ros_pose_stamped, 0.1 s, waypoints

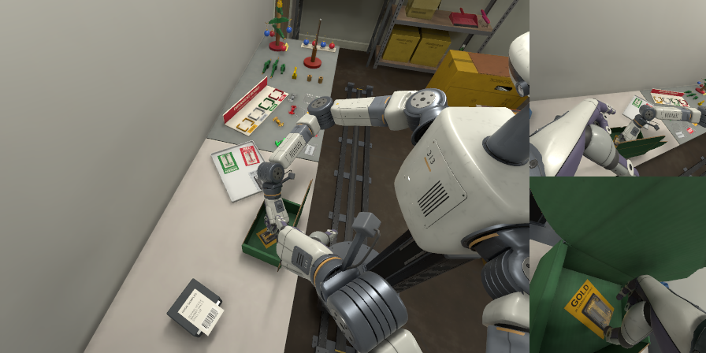R 490 -52 57, 31 21 -93, -56 83 0, 34, tips 15 13 124, 15 80 125, 7 43 74, -10 41 64, -22 39 59. L 443 108 430, -30 -66 -69, -94 32 10, 72, tips 15 12 123, 15 -106 124, 6 -43 74, -10 -40 66, -22 -39 60. Base. Camera 538 325 909, -2 -59 -81, -100 1 2
right_pose: {position: {x: 0.4901, y: -0.0520, z: 0.0570}, orientation: {x: -0.288, y: 0.939, z: 0.056, w: 0.181}}
right_gripper: {position: 0.0336}
right_thumb: {thumb_x: 0.0150, thumb_y: 0.0133, thumb_z: 0.1243}
right_index: {index_x: 0.0152, index_y: 0.0804, index_z: 0.1253}
right_middle: {middle_x: 0.0065, middle_y: 0.0433, middle_z: 0.0736}
right_ring: {ring_x: -0.0099, ring_y: 0.0414, ring_z: 0.0642}
right_little: {little_x: -0.0216, little_y: 0.0394, little_z: 0.0590}
left_pose: {position: {x: 0.4435, y: 0.1085, z: 0.4298}, orientation: {x: 0.549, y: -0.738, z: 0.191, w: 0.344}}
left_gripper: {position: 0.0716}
left_thumb: {thumb_x: 0.0151, thumb_y: 0.0123, thumb_z: 0.1230}
left_index: {index_x: 0.0154, index_y: -0.1056, index_z: 0.1238}
left_middle: {middle_x: 0.0064, middle_y: -0.0431, middle_z: 0.0745}
left_ring: {ring_x: -0.0099, ring_y: -0.0399, ring_z: 0.0660}
left_little: {little_x: -0.0217, little_y: -0.0388, little_z: 0.0600}
base: {forward: 0.0000, left: 0.0000, turn_left: 0.000}

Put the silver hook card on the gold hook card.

right_pose: {position: {x: 0.4900, y: -0.0620, z: 0.1170}, orientation: {x: -0.249, y: 0.952, z: 0.060, w: 0.166}}
right_gripper: {position: 0.0339}
right_thumb: {thumb_x: 0.0153, thumb_y: 0.0132, thumb_z: 0.1243}
right_index: {index_x: 0.0152, index_y: 0.0809, index_z: 0.1253}
right_middle: {middle_x: 0.0065, middle_y: 0.0437, middle_z: 0.0734}
right_ring: {ring_x: -0.0098, ring_y: 0.0410, ring_z: 0.0652}
right_little: {little_x: -0.0213, little_y: 0.0393, little_z: 0.0592}
left_pose: {position: {x: 0.4429, y: 0.1091, z: 0.4299}, orientation: {x: 0.550, y: -0.736, z: 0.192, w: 0.345}}
left_gripper: {position: 0.0714}
left_thumb: {thumb_x: 0.0150, thumb_y: 0.0119, thumb_z: 0.1231}
left_index: {index_x: 0.0156, index_y: -0.1057, index_z: 0.1242}
left_middle: {middle_x: 0.0064, middle_y: -0.0431, middle_z: 0.0744}
left_ring: {ring_x: -0.0100, ring_y: -0.0400, ring_z: 0.0656}
left_little: {little_x: -0.0212, little_y: -0.0385, little_z: 0.0612}
base: {forward: 0.0000, left: 0.0003, turn_left: 0.000}
